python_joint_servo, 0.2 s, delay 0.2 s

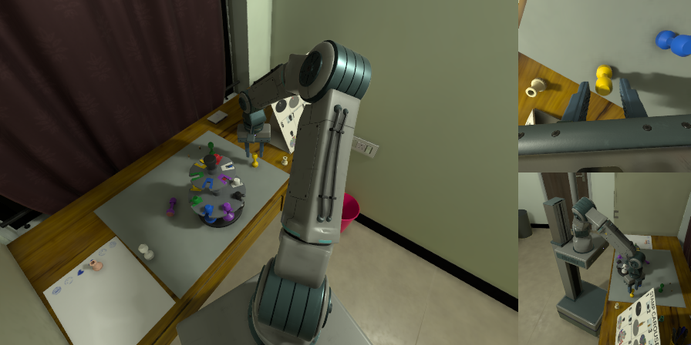R joints 50 43 38 98 -33 51 34, 548 -210 72, -1 0 -100, 52 86 0, 38. Torso joints 558. Base. Camera -9 109 696, 56 -34 -75, -52 -85 0
arm.servo_j([0.872, 0.756, 0.664, 1.714, -0.581, 0.887, 0.585])
arm.gripper.move(0.038)
torso.move(0.558)
base.move(0.000, 0.000, 0.000)

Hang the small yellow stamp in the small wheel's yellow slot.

arm.servo_j([0.869, 0.759, 0.659, 1.718, -0.585, 0.877, 0.589])
